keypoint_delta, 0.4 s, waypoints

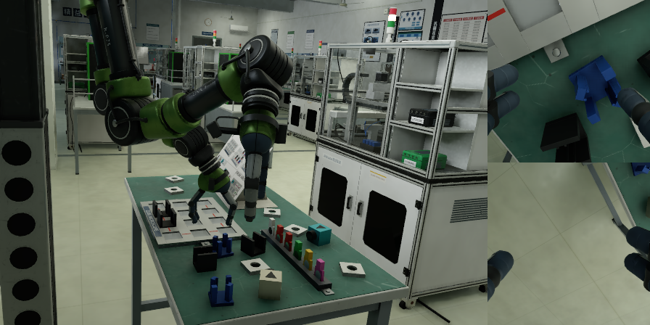R 31 226 653, 0 100 0, 9 0 100, 90, tips 0 -54 146, 12 53 147, -12 53 147. L -60 445 1097, 0 100 4, 99 1 -13, 79, tips 0 49 146, 12 -47 147, -12 -48 147. Base. Camera 530, 2 24 97, 100 -7 0

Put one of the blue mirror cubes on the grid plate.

R501500500499501495499501504t500500500i500500500m500500500 L534520478502499479498500502t500500500i500499500m500499500 B500500500
